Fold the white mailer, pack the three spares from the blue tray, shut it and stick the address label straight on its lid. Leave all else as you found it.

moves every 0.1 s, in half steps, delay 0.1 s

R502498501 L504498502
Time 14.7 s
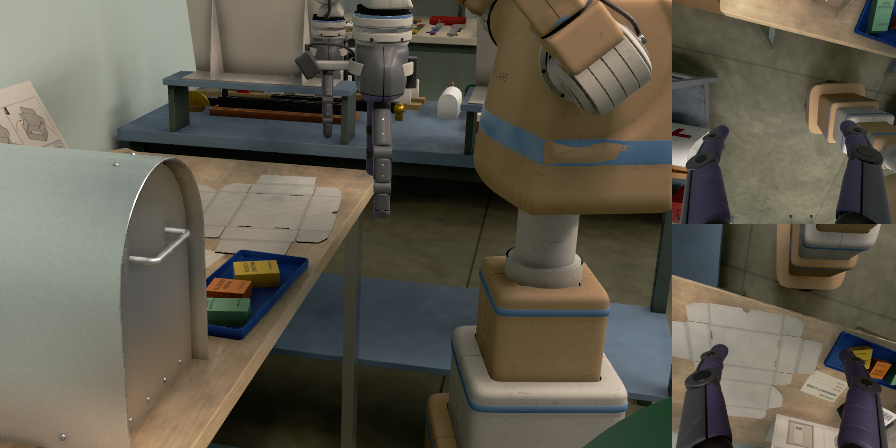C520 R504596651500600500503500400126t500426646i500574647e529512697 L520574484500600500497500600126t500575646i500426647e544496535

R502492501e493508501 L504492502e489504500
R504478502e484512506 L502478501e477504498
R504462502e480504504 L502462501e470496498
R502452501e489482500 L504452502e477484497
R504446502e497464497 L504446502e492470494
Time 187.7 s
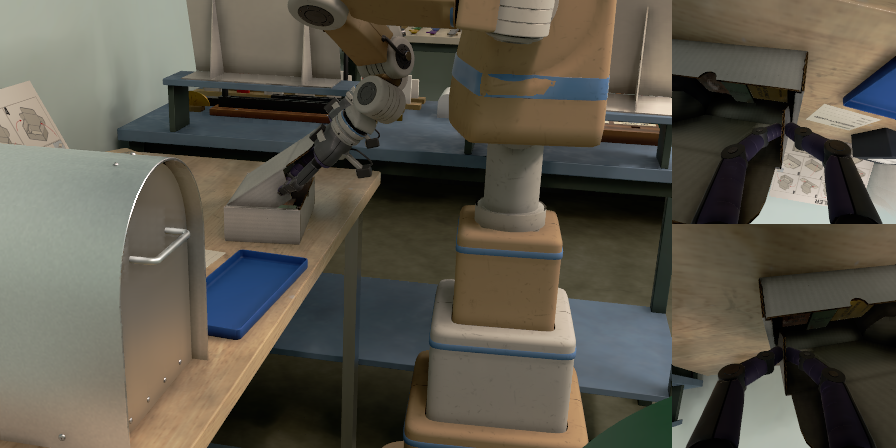C520 R491624684430571492491480402000t500493645i500507646e521542730 L486623638433571520492520402000t500509645i500492646e504535603

Lt500506500i500494500
Lt500506500
Lt500505501i500497501
Lt500502501
Lt500499501
Lt500498500
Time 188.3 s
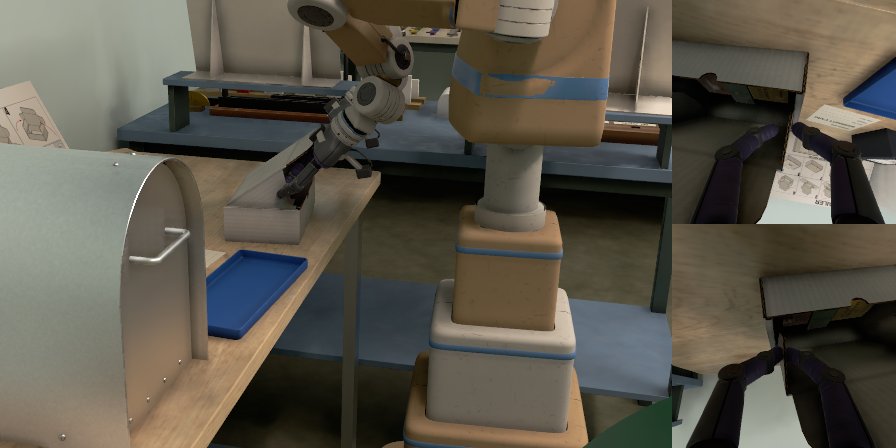C520 R491623684430571492491480402000t500493645i500507646e521542730 L486623638433571520492520402015t500517646i500485647e504536603

L505496498
L510496498e503488512
L521488498499500493500e507464514
L531478499499500488500e509448509
L537470495499500482500e506442496
L536468483496502480500
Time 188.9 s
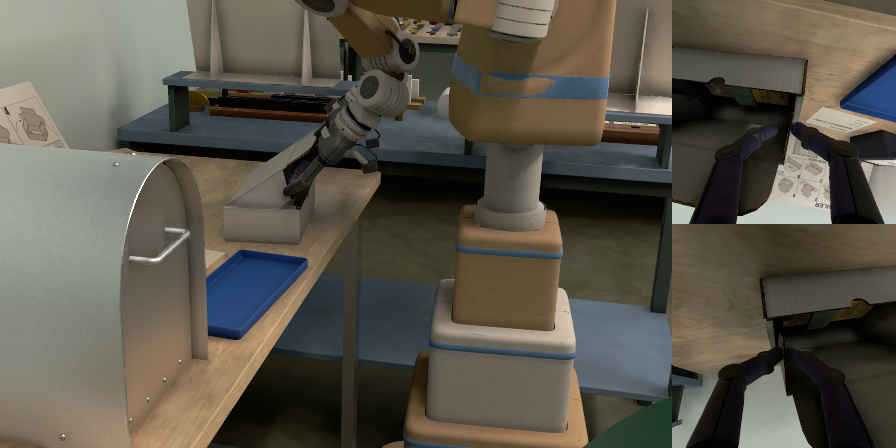C520 R491624684430571492491480402000t500493645i500507646e522542730 L490621637436574520492520402014t500516646i500485647e505529606

L518470440490510489500
L491470406485516495500
R503498497 L465462427487514481500e478470319
L448448470491508465500e497464310
L437446514498506455500
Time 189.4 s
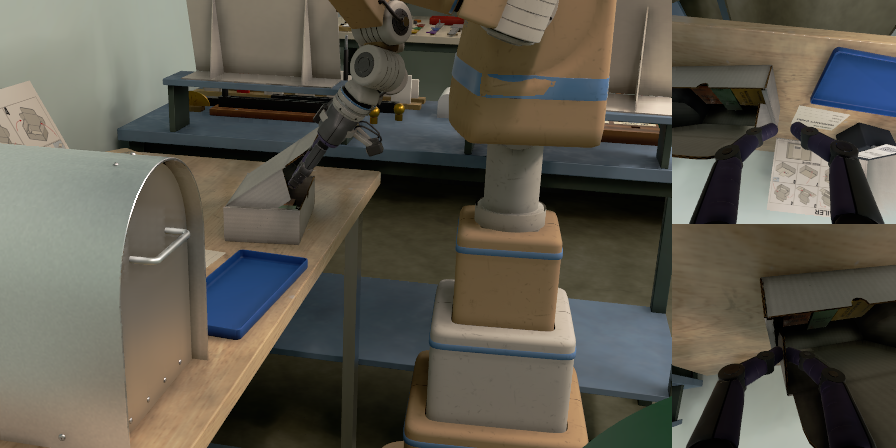C520 R491623685430571492491480402000t500493645i500507646e521542730 L491613623448584517487512402014t500516646i500485647e502517583

L434458554504506451500
L432476584514506454500
L444504596520506465500
L457534597524506476500
L469562594531504485500
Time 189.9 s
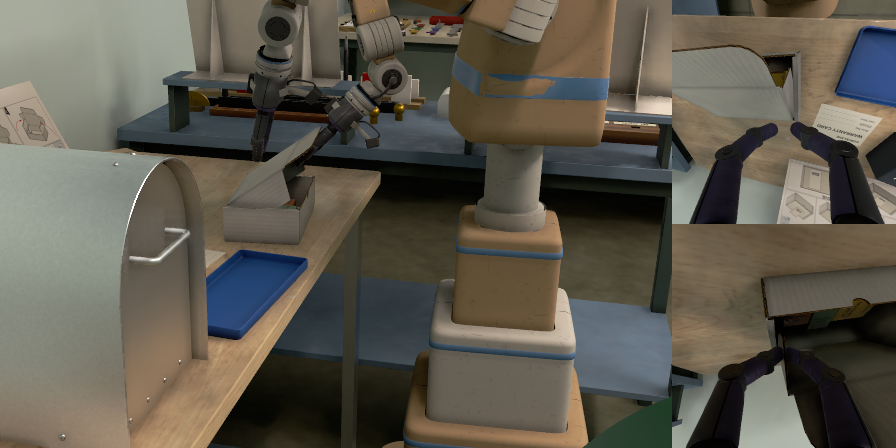C520 R491623684430571492491480402000t500493645i500507646e522542730 L474606638486596526487524404014t500516646i500485647e502518573

L485566568526502492500
L505546528
L515524507505500502500e497518497
L512508499e500502496
L505502498e498502499
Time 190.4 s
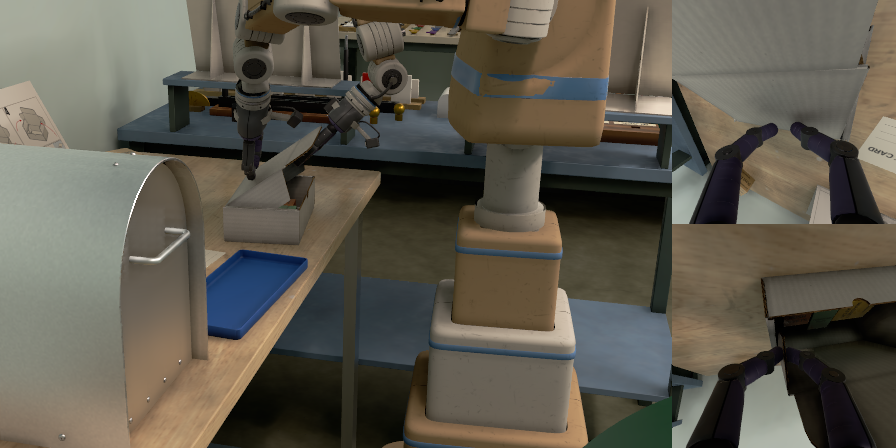C520 R491623684430571492491480402000t500493645i500507646e521542730 L471619653494591541487540409014t500516646i500485647e499532579

hold
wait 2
Rt500511495i500483492 Lt500502501
Rt500504498i500493497
Rt500499500i500501500
Rt500497500i500503500
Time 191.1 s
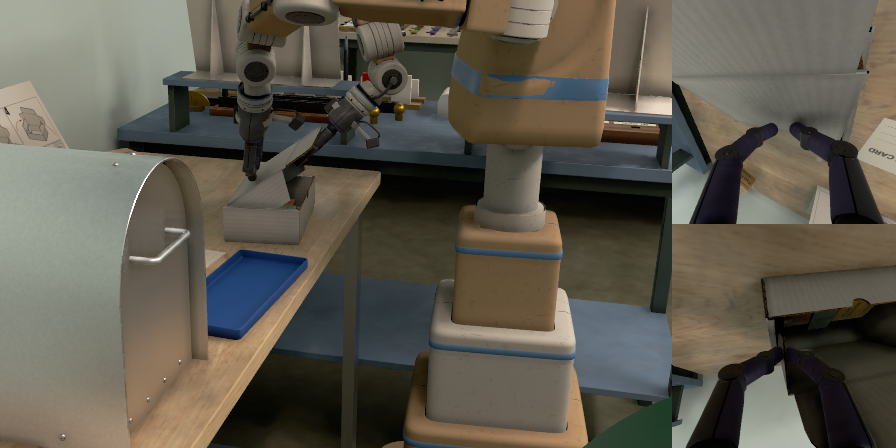C520 R491623684430571492491480402000t500493645i500507646e521542730 L471619653494591542487541410013t500515646i500485647e499532579

Rt500495500i500505500
Rt500494500i500507500 Lt500502501
Rt500494500
Rt500495500 Lt500503501
Rt500499500
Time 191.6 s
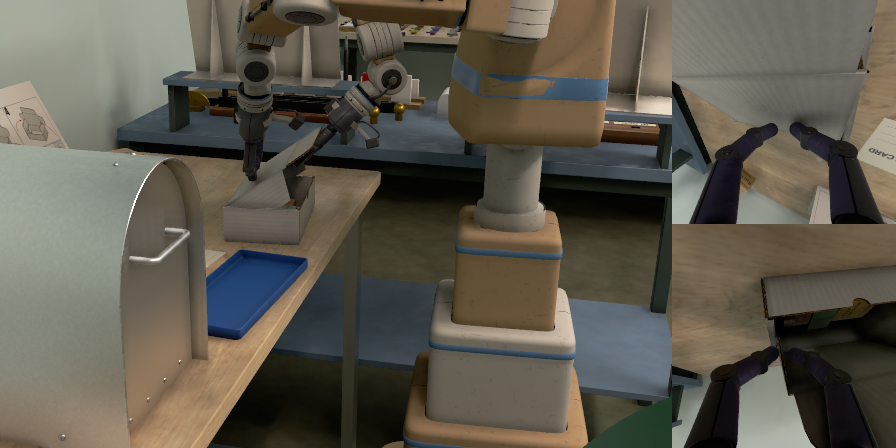C520 R491624684430571492491480402012t500485646i500514646e521542730 L471619653494591542487541410013t500515646i500485647e499532579

hold
hold
R503496497500498500500
R504494495 Lt500503501
R515486496500498496500
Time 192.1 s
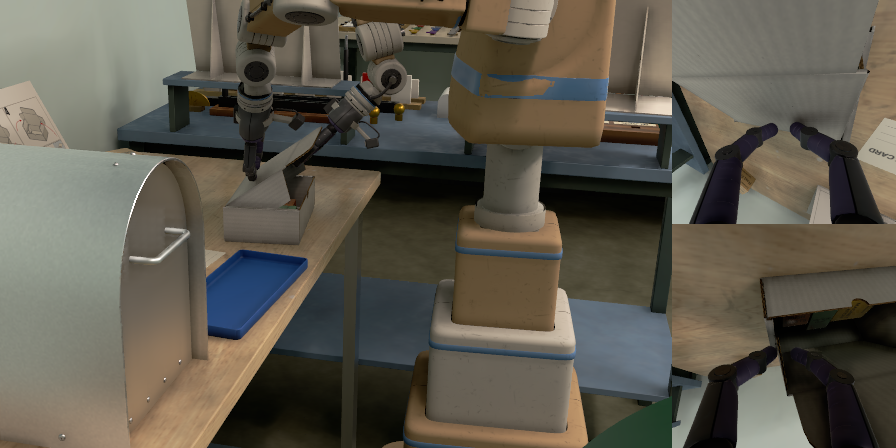C520 R491624684430571492491480402014t500484645i500515646e522542730 L471619653494591542487541410013t500515646i500485647e499532579

R528476497499498488500e500466496
R537470497498500484500e499444488 Lt500504501
R541470501500500480500e502434495
R540476533509490484500
R537490569516478488500
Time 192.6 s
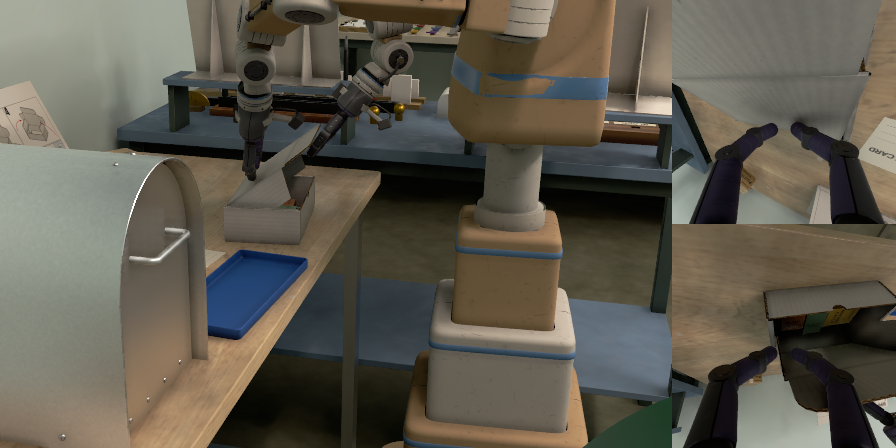C520 R499618684440579490491481402015t500484645i500515646e521531728 L471619653494591542487541410014t500516646i500485647e499532579

R530490560511482485500 L507504499
R526488531503494479500 L511508496498498499500
R521490507500500476500 L514516493t500502501
R517492497499500473500 L514518493
R514496493497500472500 L515522496
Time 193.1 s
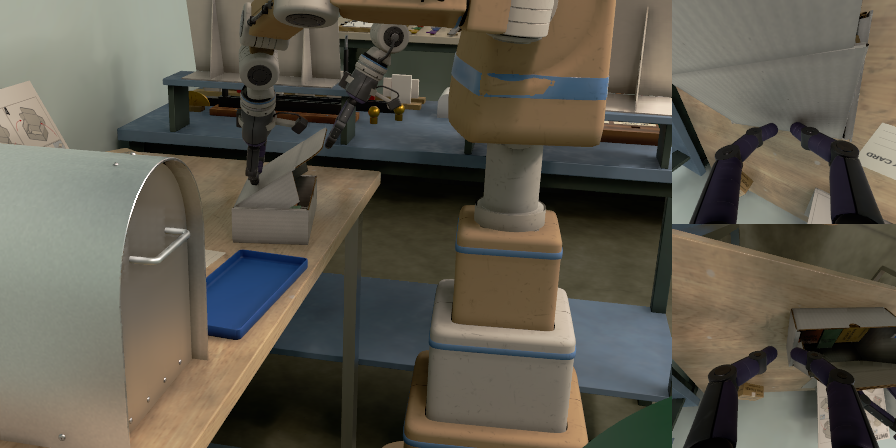C520 R506616695455589490498488401015t500484645i500515646e527525745 L472621652493591541488540409013t500515646i500485647e499533578

R511496494497500472500 L514524498
R509498491498500475500 L512524499
R505500485497500477500 L510522498t500505502
R502500486498500484500 L507516499
Lt500506502
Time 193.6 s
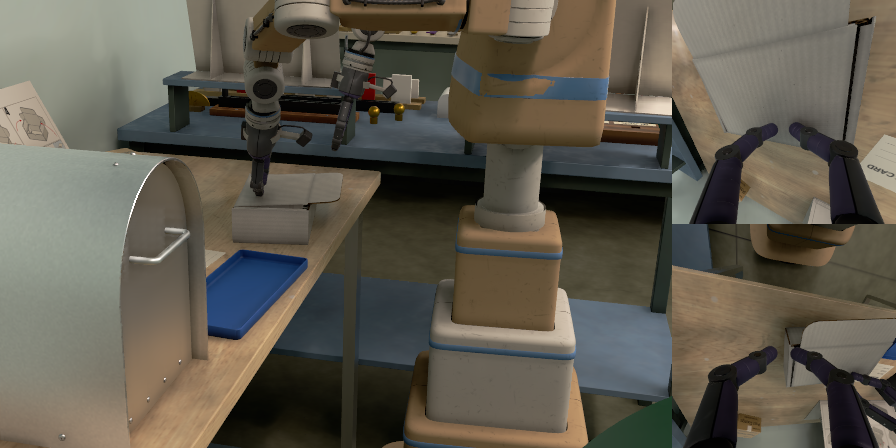C520 R508617692477597488495486401015t500484645i500515646e529524748 L474627652493591541488540409012t500514645i500485647e499537578

hold
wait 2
L505502498t500507503
R500498500
R499498502
R500498500
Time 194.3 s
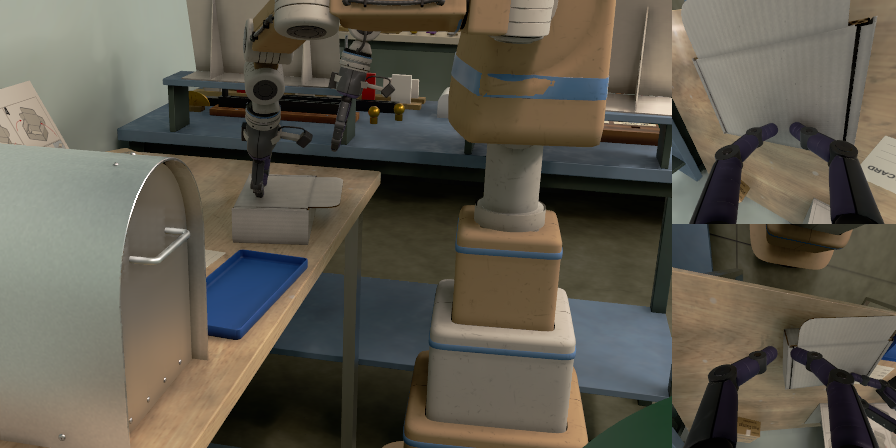C520 R508617692478597488495486401015t500484645i500515646e528524747 L474627652493591541488540409013t500515646i500485647e499537578

Lt500507502
hold
R502498496 Lt500511502i500497500
R506500468501496498500e486496467 L505500498t500523501i500487500
R509502430501492494500e473498433 L505496498t500525501
R508506407501492494500e469506416 L503494497t500525501
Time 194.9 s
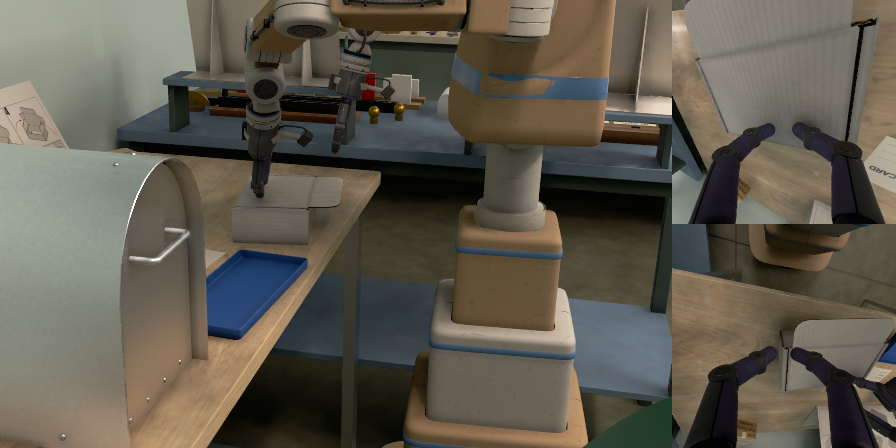C520 R508617688480597488497487401015t500484645i500515646e527524745 L475626653494591541488540409025t500521645i500479647e499537578

R504510403499496497500 L503494497t500520501
R498512416494498499500 L506490496501500503500t500516501
R498514427488498501500 L510486493502502505500
R498518431488498501500 L503488497504516511500t500506501
R495520432490498502500 L492492503504532515500t500500501
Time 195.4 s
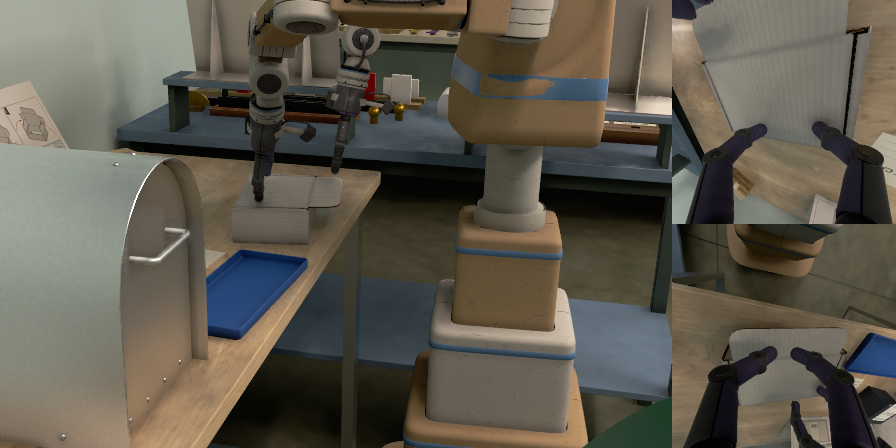C520 R508621664483597482500482402015t500484645i500515646e521528725 L476624652492590542485540410053t500542646i500472647e499535577

R497518453493500501500 L484494506505544518500t500495501
R501516483 L481496509506548520500t500492500
R503516499 L482502512506544520500t500490500e500504511
R503516503t500500501 L485512509506536516500t500491499e498510514
R504518502t500500501 L492518503504522511500t500494499e496514514
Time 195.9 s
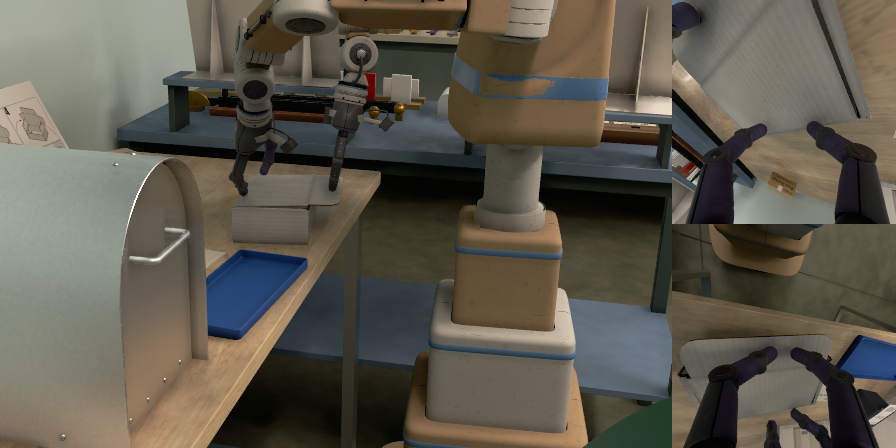C520 R507626656482596479500478402014t500485645i500515646e520534719 L471624654495587549445538426044t500533647i500472647e499535577

R506520501 L500522500
R506514501 L504516500500502500500
hold
Rt500498501 L507512503t500504502
Rt500497501 Lt500505503
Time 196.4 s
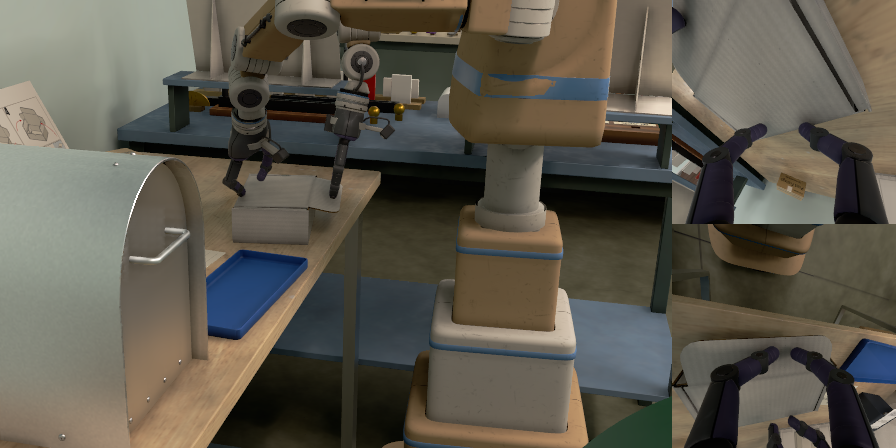C520 R508630656482596479500478402012t500487645i500515646e520537718 L469626654495586550438537431036t500525644i500472647e499536578

R504504502 Lt500506503
R508520501t500496502 Lt500507504
R515540500e500524496 L510510507t500508504
R514550502499500502500t500494502 L512512508t500509504
R503550503t500493503 L515512507t500510503
R496538505499500506500 L515514507
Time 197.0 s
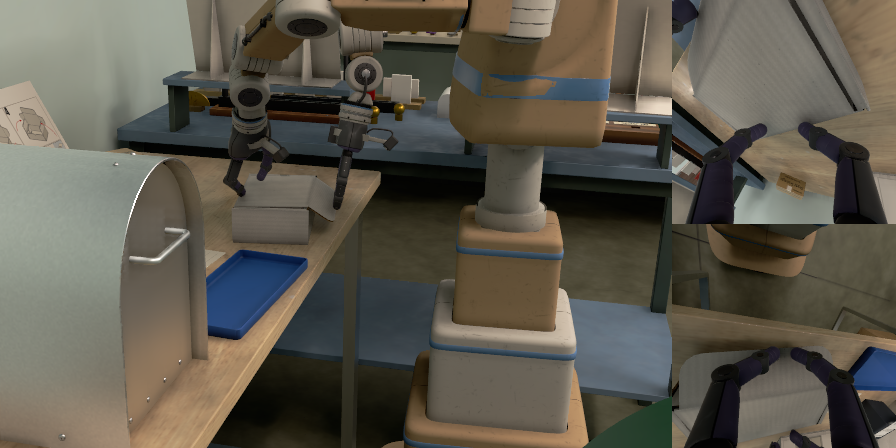C520 R510636656481596479500478402012t500487645i500515646e520541717 L469626654495587550438536430036t500525646i500472647e499536578

R489520504499500508500t500495502 L515516505t500510502
R485504504500500511500
R483496503501500513500t500498500 L514516502t500509502
R479484504501500518500t500499500
R477472503500500520500t500501500i500500501
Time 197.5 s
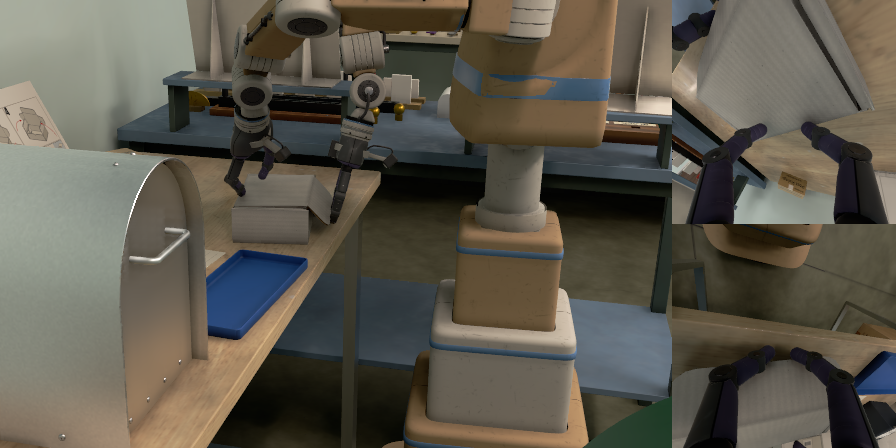C520 R508642656475594479502478402017t500481647i500515646e521546717 L470626654494586550438536431040t500529646i500472647e499536578

R479468502500500520500t500501500
R479464502500500520500t500502500
R484464502500500520500t500502499 L513520501
R487468501501500518500t500502499 L513520501
R487470501 L513520501t500509502
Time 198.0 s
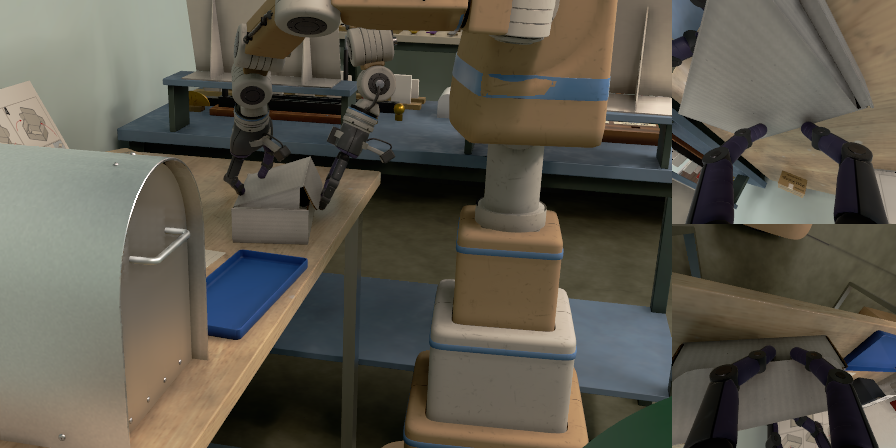C520 R503634656459589479506479402016t500483647i500515647e520542716 L469625654494586550437535431039t500528646i500472647e499535578

R488472501t500502499e499474497
R492482503e501480498 L513522501
Rt500502499e500492500
R497494501t500502499i500501500 Lt500510503
hold
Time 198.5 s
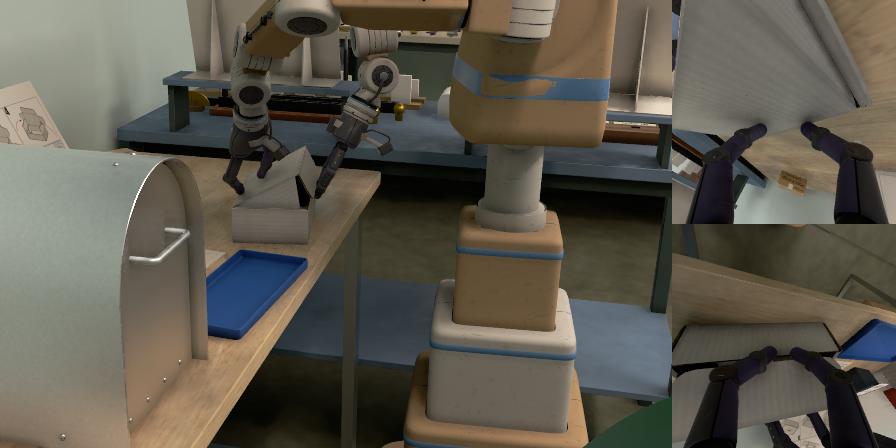C520 R501630656456587479507480402014t500484646i500515647e520538715 L469625654494586550438536431039t500528645i500472647e499535578

R497494501
R488490501501500494500i500500499 Lt500511503
R478482501500500485500 L513522501
R471478502498500475500 L511522500i500499500
R473480501499500469500
R479482502496498465500 Lt500507502
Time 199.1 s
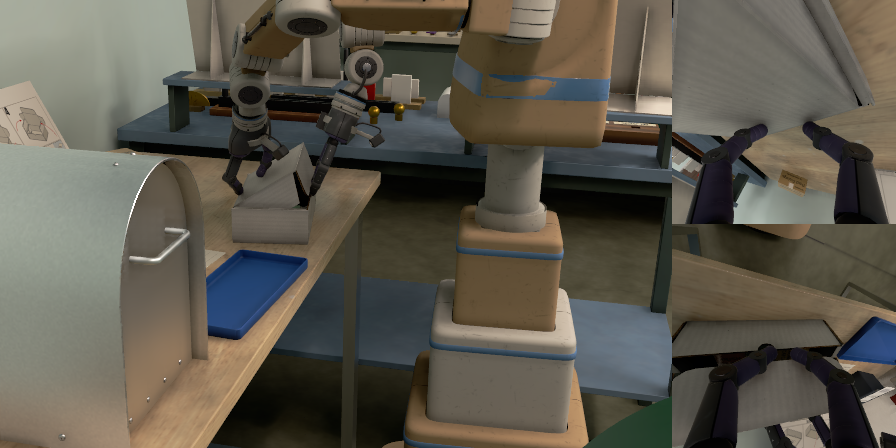C520 R498628657466592479504479402014t500484646i500515646e520536718 L469625655494586551438537431041t500531647i500473645e499536578

R486486502492498464500t500502499 Lt500498500i500501501
R488488501488498464500 L514524498t500490497i500509499
R492492503487500466500t500503499i500498499 Lt500484495i500517496
R497492503491500476500t500506498i500493498 Lt500484495i500520495
R499492502495500491500t500509496i500487495 Lt500488497i500515497
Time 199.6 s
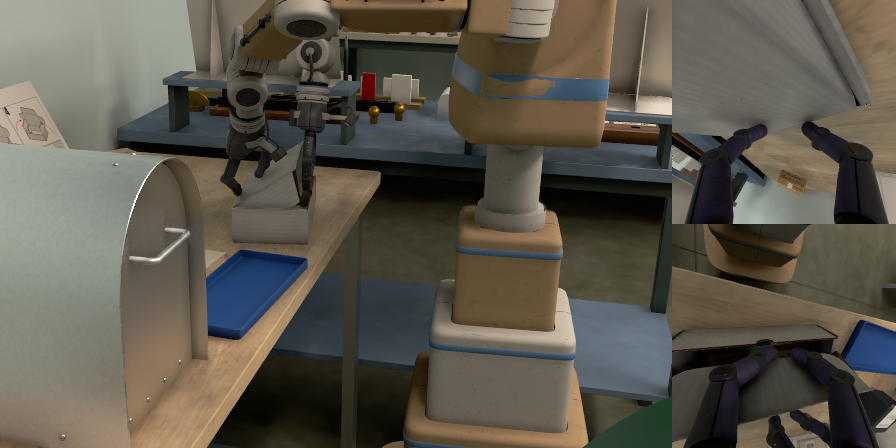C520 R495627657498596472497471404014t500484646i500515646e520537720 L468626654495586551438537431035t500527645i500476644e499536578

Rt500510496i500486494 Lt500507503i500488505
Rt500505498i500492497 Lt500512504
Rt500500501i500499501 Lt500515504i500481505
Rt500499501i500501501 Lt500514504i500480505
Rt500498502i500503502 Lt500508502i500479505
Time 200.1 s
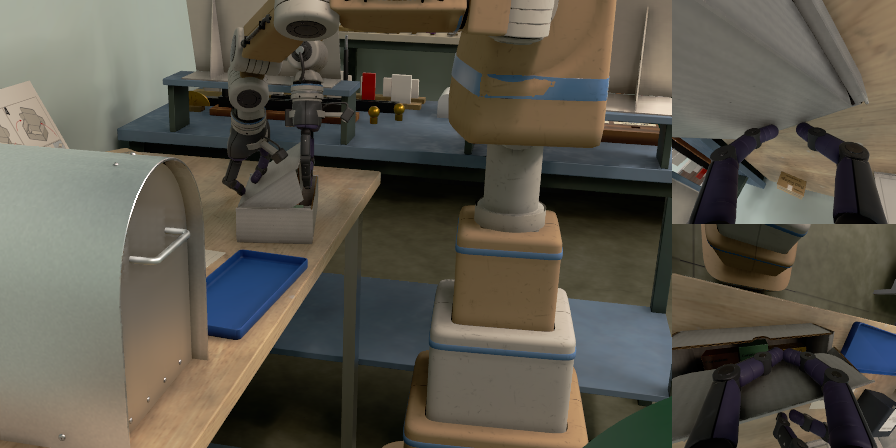C520 R495626657502595469496470405000t500491643i500506643e520537721 L469626654495586551438537431024t500526645i500485643e499536578

Rt500497501i500504501 Lt500498500i500477506
R499496502500498500500t500496501i500505502 Li500474506
R500496504i500505502 L519508506498500499500t500497499i500472505
R500496504500496500500t500497501i500505502 L519508506497498501500i500476504
L520510504i500479503
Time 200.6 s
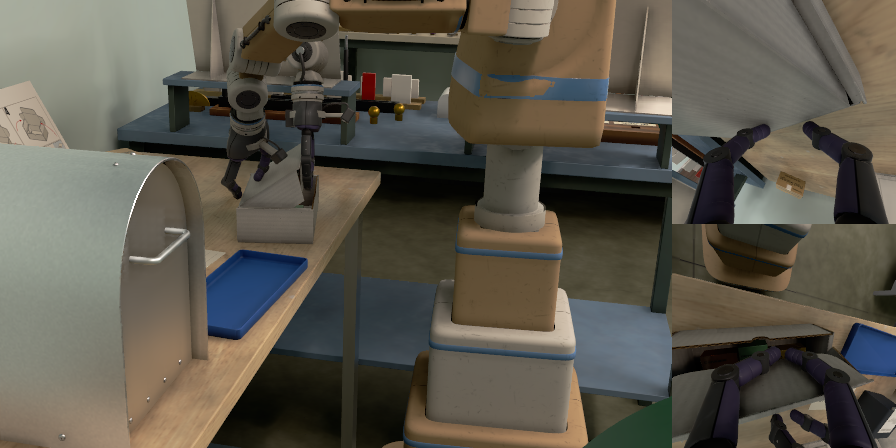C520 R495627657502595469497470405005t500488645i500509645e520537721 L469626654494586551439538430039t500530647i500474645e499537578

R498496504 L519510506
R501496503502500501500 L521510507
R503496503503500503500i500502501 L522510505
R503496503503498503500 L523510503
R501496503503498503500 L521510503
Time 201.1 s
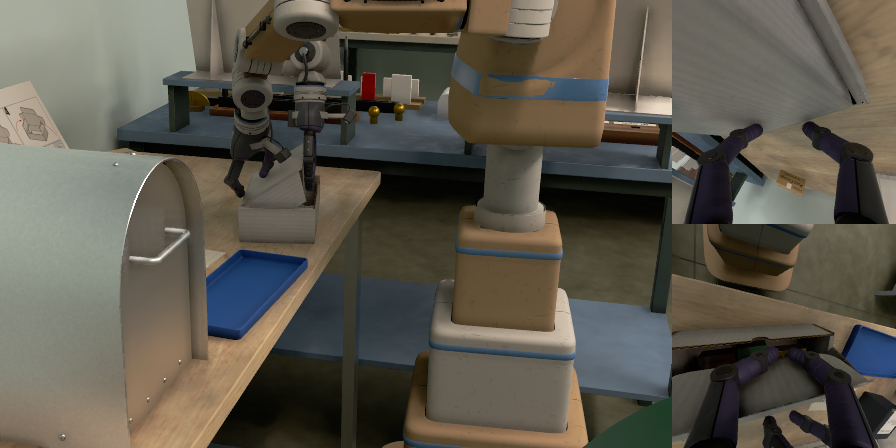C520 R496627657501595470498470405009t500486645i500512646e520537721 L470626655493586551440538430047t500530646i500466647e499536577

R502494501 L519512502496502505500i500491502
R504494502i500501500 L519514502497502512500i500492502
R505494502501498503500 L520514500497502516500i500494502
R505494502502498505500 L520516500496502518500i500495502
R505494502 L519516502494502519500i500497502
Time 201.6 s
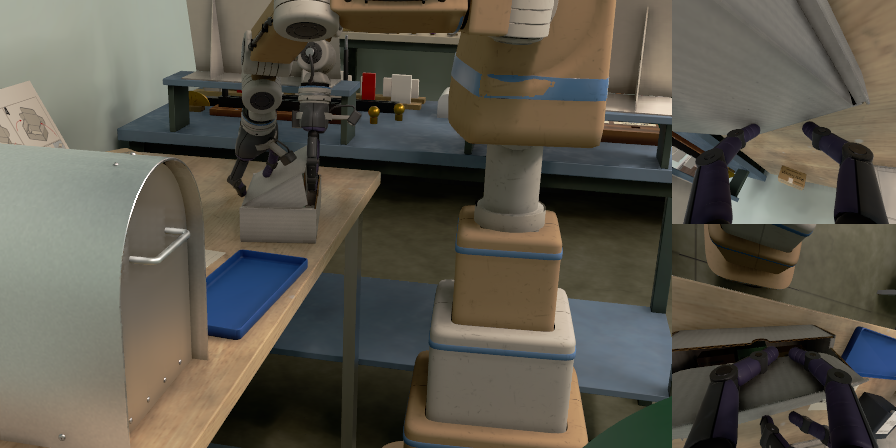C520 R498627657499596471499471404011t500485646i500513646e520537722 L471626655487584552437534430049t500530646i500464647e499536575

R504494502503500503500 L517518501493502516500i500498502
R501494503 L515516500i500499502
L512516499495502502500i500499502
Li500500502
hold
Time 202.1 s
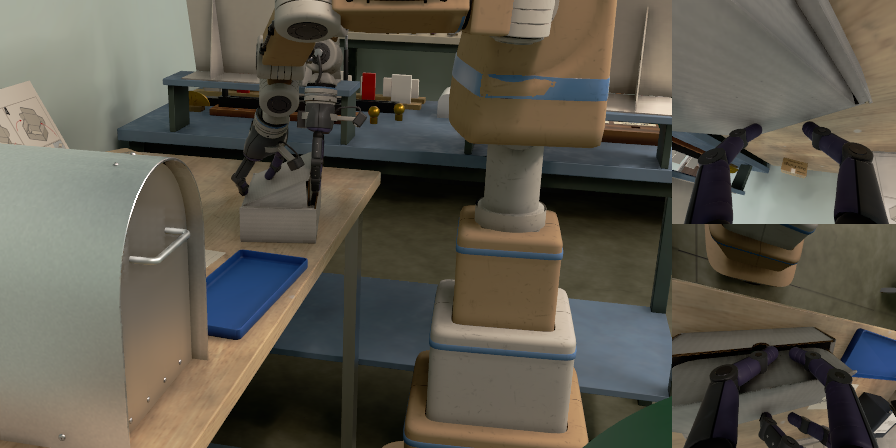C520 R499627657496596472499472404012t500485646i500513646e520537722 L472626656478582552434527430047t500530646i500466647e499537575

R498492504501498503500 Li500501501
R505492504502498505500 L510516498492500503500i500502501
R510494507503500508500 L512516499489500506500i500503501
R514494504504500511500 L512516499487498510500i500504501
R513492501504500511500 L512514499487496514500i500503500
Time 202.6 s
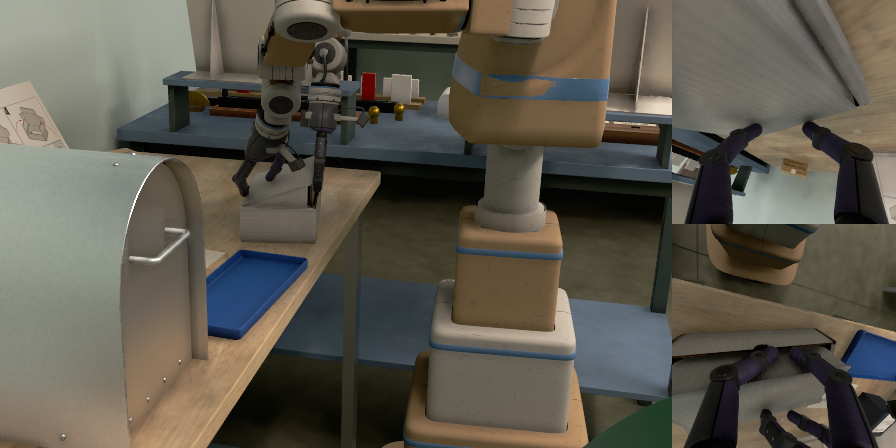C520 R500627657493596473500473404012t500485646i500514646e520537723 L472627656477583551433524430047t500530646i500466648e499536576

R515492500504500511500 L512512499486496518500t500495499i500509498
R518492499505500509500t500499500i500501500 L512510497483494519500t500490498i500515496
R520490500505500509500e499486493 L512510497484494517500t500487497i500519495
R515490500e499488493 L512506499489496510500t500491498i500511498
R506494501501500503500i500501500e500494496 L507504499494496504500t500497499i500501500
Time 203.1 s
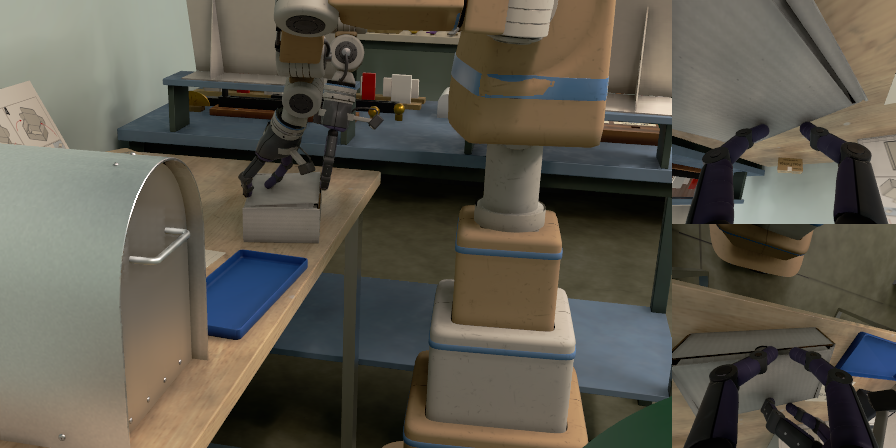C520 R504626658484596477502477403013t500485646i500514646e520534721 L473629655463584540433506426030t500525645i500478644e499535583

Lt500501500i500495502
R503496499 Lt500502500i500493502
Lt500503501i500492503
Lt500506501i500489504
L502498501500500500500i500488504
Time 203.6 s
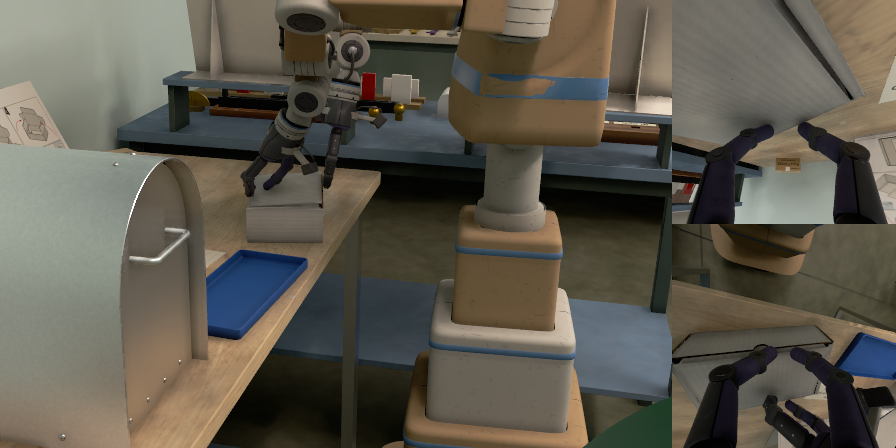C520 R504625658483596477503478403014t500484646i500515646e520533721 L473629655461584538434503425027t500525645i500481643e499535585

Li500486504
Li500485504
Li500486503
Li500486503
Li500486503
R504498502 L508506501497498501500
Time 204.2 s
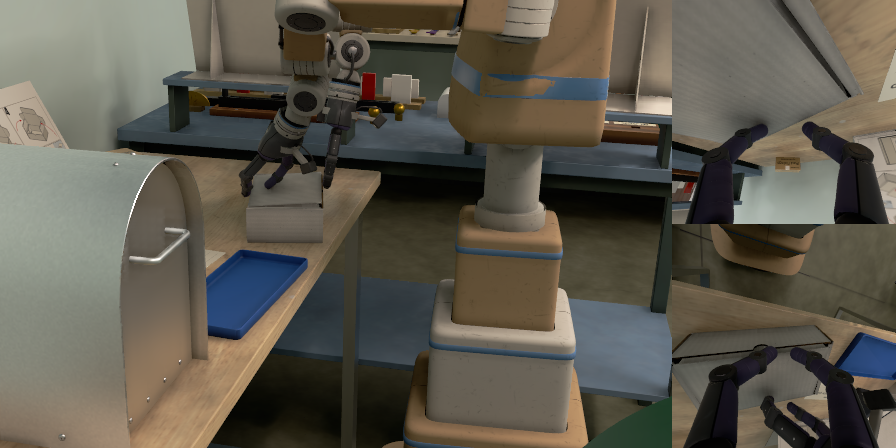C520 R504625657483596477503478403014t500484646i500515646e520533721 L473628655461584538434504425040t500529646i500473646e499535584

R505496502 L509512504495498502500i500487503
R505496502501500503500 L511514505i500487503
Li500487502
Li500486503
L506508501
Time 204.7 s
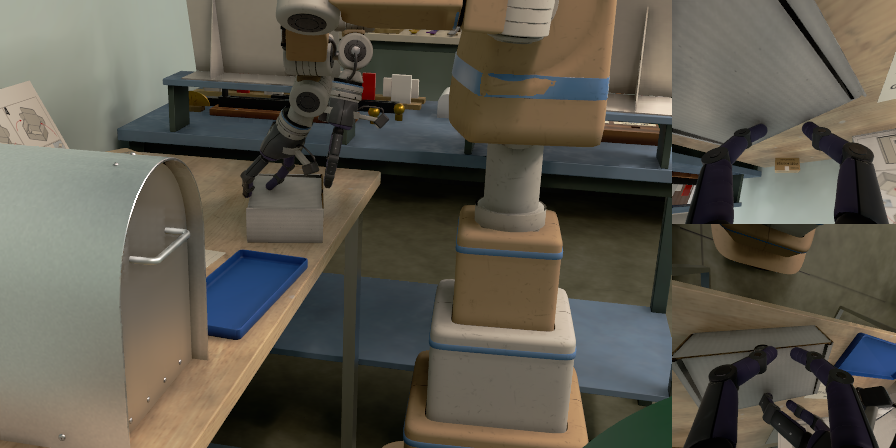C520 R505625658482596478503478402014t500484646i500515646e520533721 L474629656459584537435502424040t500529646i500473646e499535586

Rt500495500i500505500 L506506501t500496500i500496503
R504492502t500494500i500506500 L506494501i500502501
R505482504500498500500 L508480497t500495500i500504500
R503470512505488504500 L514464482494508499500t500495500i500506499
R500464520510476511500 L527456464490520498500t500496500i500506499
R495468526517464516500 L544462436485538495500t500496500i500505500
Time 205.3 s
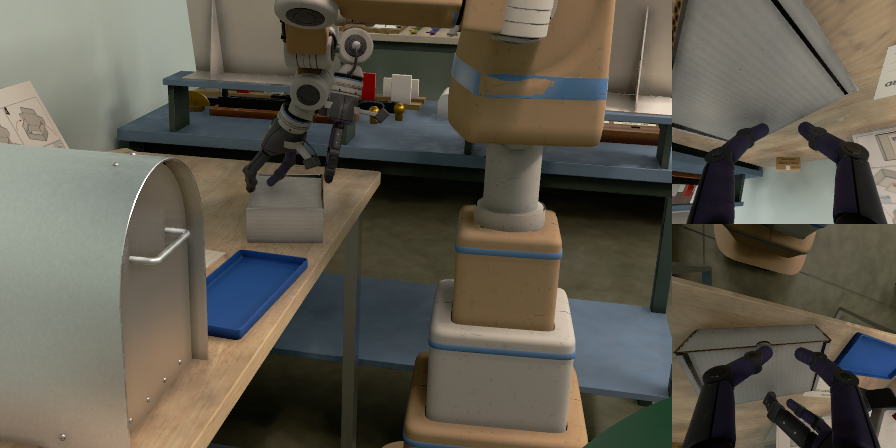C520 R505622659482596478507479402025t500478646i500520647e520530722 L475625654461585536433501426032t500524646i500476647e499532584

R489474530521454521500 L558472414478552495500t500496500i500505500e508448429
R485476533523448523500 L567474405476558494500t500496500i500505500e513458418
R485478533523446523500 L569476404475558491500t500496500i500505500e516470420
R487478534524448524500 L568476406475558491500t500496500i500505500e520468430
R486478536524448524500 L568476406475558491500t500496500i500505500e522478435
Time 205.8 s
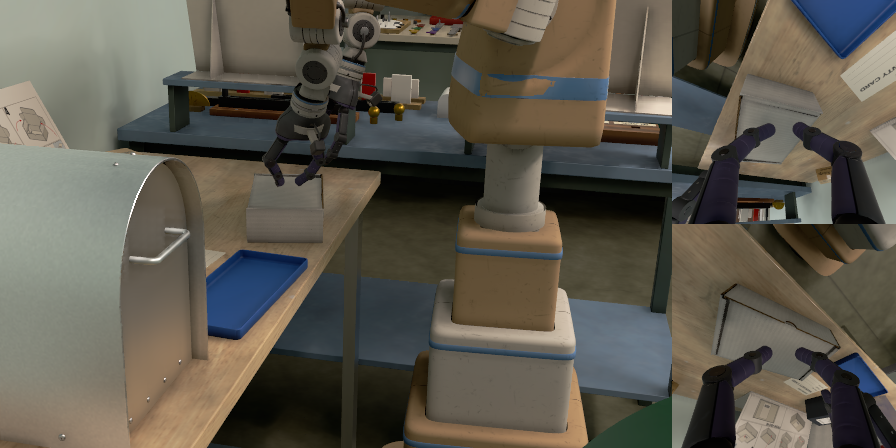C520 R501615667471595486550502414026t500478646i500521647e522520723 L491618632481593533407494464018t500518646i500483646e502520564

R486478536524446524500 L568476406474560490500t500496500i500505500e523480444
R487478534523450523500 L563476412475556491500t500496500i500505500
R494486524513468515500 L543484443483536494500t500496500i500505500
R500494509 L519492478493514497500t500496500i500505500
R501498503 Lt500496500i500505500
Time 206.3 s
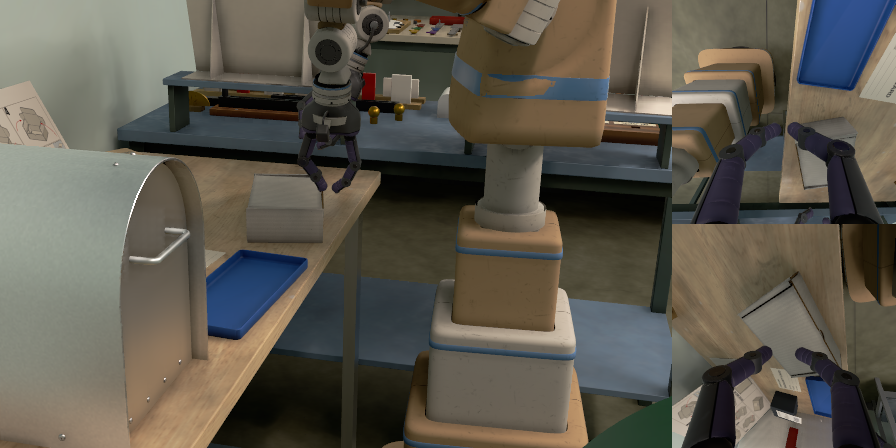C520 R497610676458590488579530446026t500478646i500521647e524514727 L507612609500598519401497513005t500512646i500490647e508513551

L502498501t500496500i500505500
Lt500496500
Lt500496498i500506497
L503498503t500494498i500510496
R504496502 L502498505t500496498i500507497
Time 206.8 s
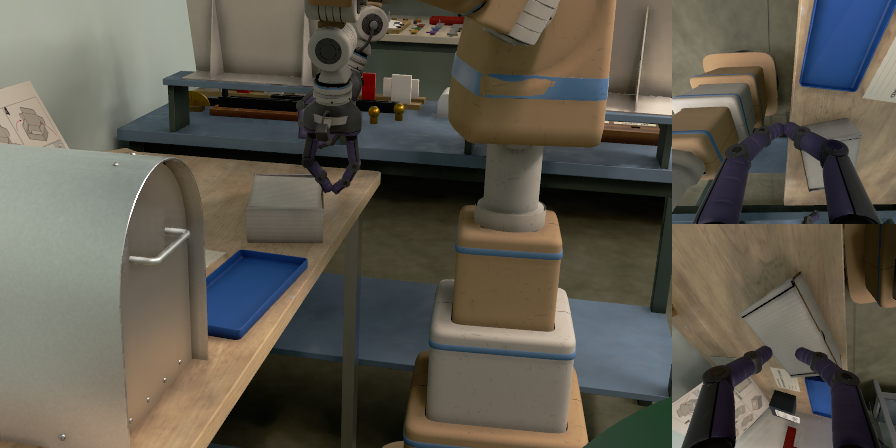C520 R497610676458590488579530446026t500478646i500521647e524514727 L507612608501598518401498514000t500507646i500494647e508513551

hold
R504498502
Lt500497499i500506498
hold
Li500505498 B500501500
Lt500497498 B499506499
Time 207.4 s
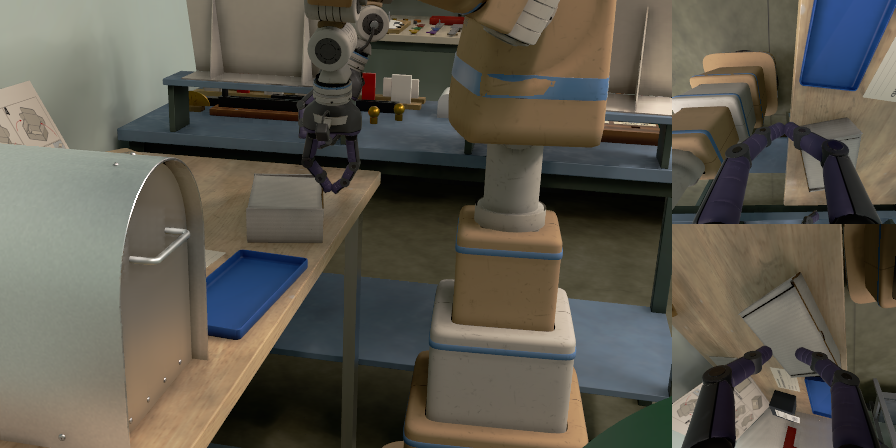C520 R497610676458590488579530446026t500478646i500521647e524514727 L507613609501598518401498514000t500508646i500495647e508513551

B498514499
R503496497502500501500 B498521498
B497528497
L502498496500500500500 B496535497
Lt500497499 B495542497
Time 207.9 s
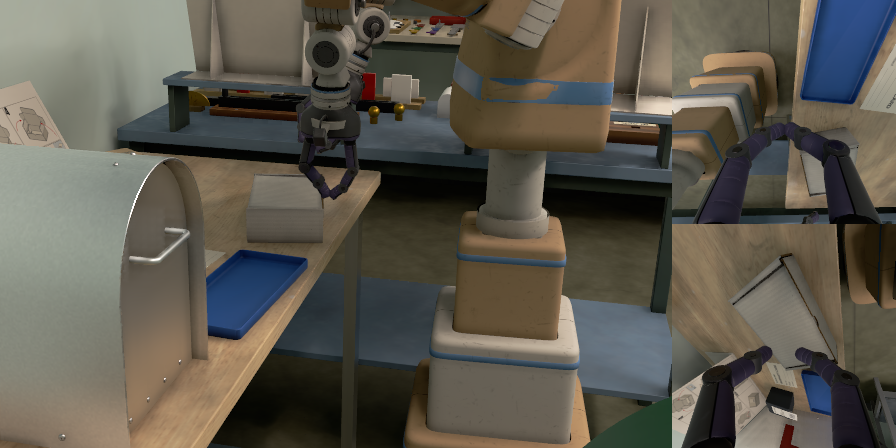C520 R497610666458590489578530446026t500478646i500521647e525513718 L506613599501598517401498515000t500508646i500495647e507513543

B494548496
R502498496 L502498496 B494553495
B493558495
Li500504498 B493560495
B493563494
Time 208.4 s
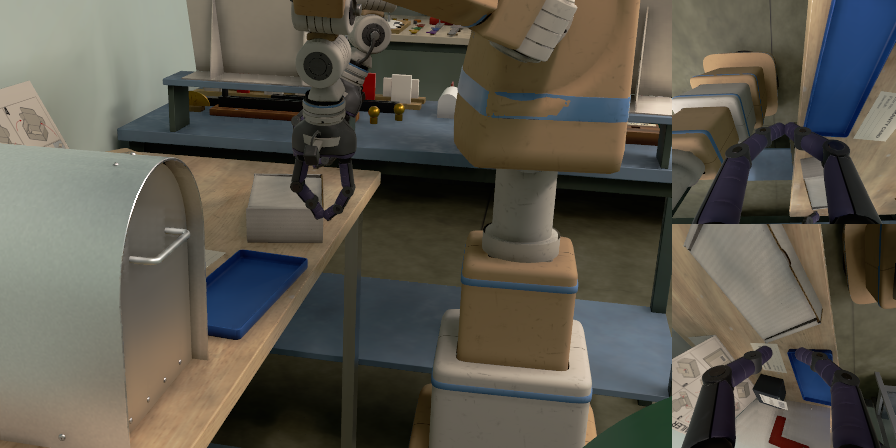C520 R496610639458590490578530445026t500478646i500521647e525514691 L505612571501598517401498516000t500508646i500495647e504513517

B492566494
Lt500498499 B492567494
B493565494
B492565494
B492563495
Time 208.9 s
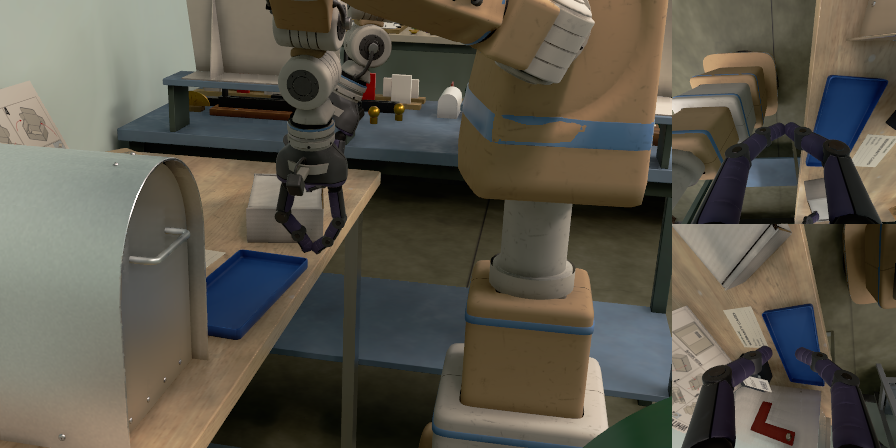C520 R495610604457590491576530443026t500478646i500521647e524514657 L501612537502598517402498519000t500508646i500495647e500513483

B493561495
Lt500498498 B493558495
B494552495
B495547495
Li500503498 B495542496
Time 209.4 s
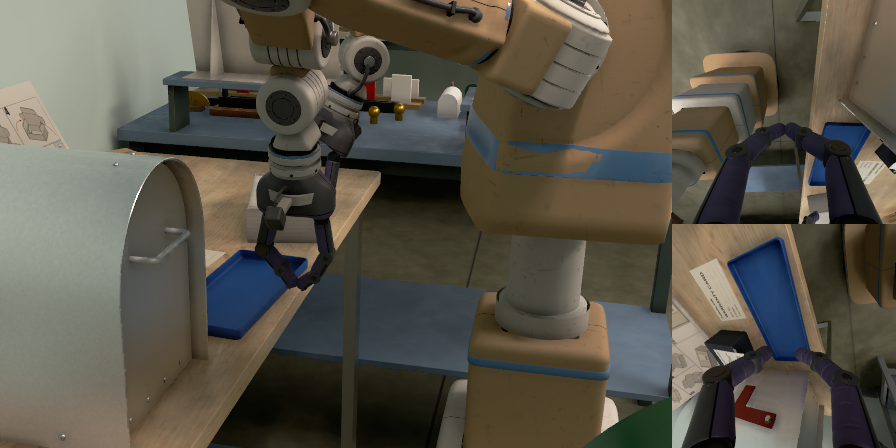C520 R493610575457590492575530441026t500478646i500521647e523514626 L498613507502598517402498521000t500509645i500495647e495513452

B495537497
B497529498
B498521498
B498513498
B499506499
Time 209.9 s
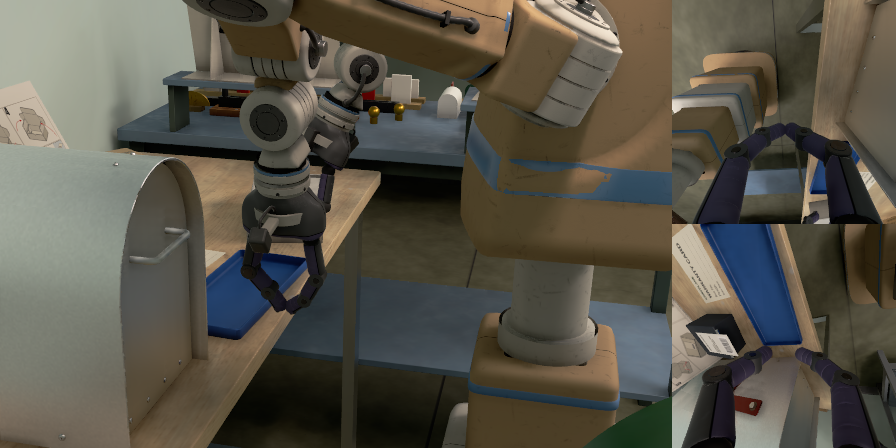C520 R491610559457590492574530441026t500478646i500521647e522514609 L496613491502598517402498522000t500508645i500495646e492513435

hold
hold
hold
R471490522510482526500
R438482547518464552500
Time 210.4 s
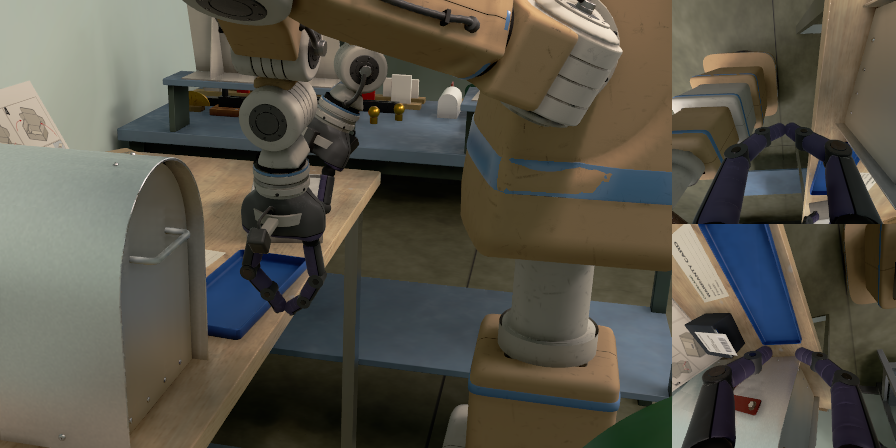C520 R490609559455589492575532442026t500478646i500521647e522514607 L496612491502598517402498522000t500508645i500495646e492513434

R432482553519460556500
R439484549518464554500e520540583
R446486542516468549500e531548593
R451486537514472543500
R453486536514474541500e542566587
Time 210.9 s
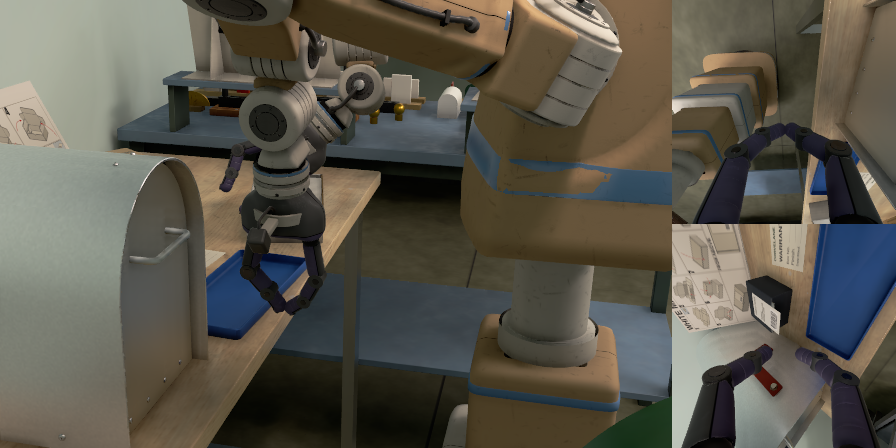C520 R472606571423562484564573475026t500478646i500521647e527521624 L496613491502598517402498522000t500508645i500495646e492513434

R453488527514478541500e534586566
R455512478513498539500e496628498
R457544424511520534500e455652410
R462564393509532528500e439638337
R468560394507530527500
